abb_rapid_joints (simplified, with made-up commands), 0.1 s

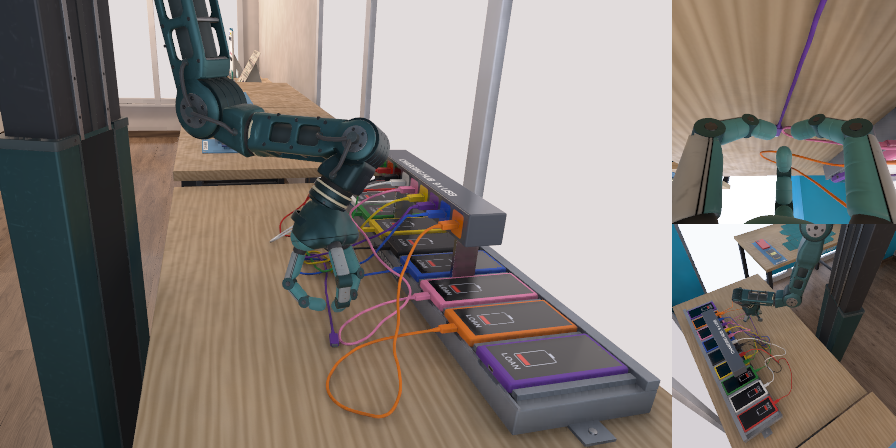R joints 20 6 86 -24 -114 -13, 364 -191 29, 18 -35 -92, 97 -7 22, 23, tips 0 -18 136, 15 9 136, -21 12 136. Torso joints 804. Base. Camera 404 -835 412, -6 93 -36, 100 8 4
MoveAbsJ [20.4,5.6,86.4,-24.3,-113.9,-12.6], v10, fine, tool0;
g_MoveTo 23.5;
Set_thumb [0.0,-18.4,136.1];
Set_index [15.4,8.9,136.3];
Set_middle [-20.7,12.0,136.4];
Set_torso [804.3];
Set_base [0.0,0.0,0.0];

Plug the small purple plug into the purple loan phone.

MoveAbsJ [20.0,5.6,86.1,-23.6,-113.7,-10.5], v30, fine, tool0;
g_MoveTo 21.2;
Set_thumb [0.0,-18.1,137.0];
Set_index [16.1,9.2,136.6];
Set_middle [-17.5,10.3,136.8];
Set_base [-0.2,0.0,0.0];
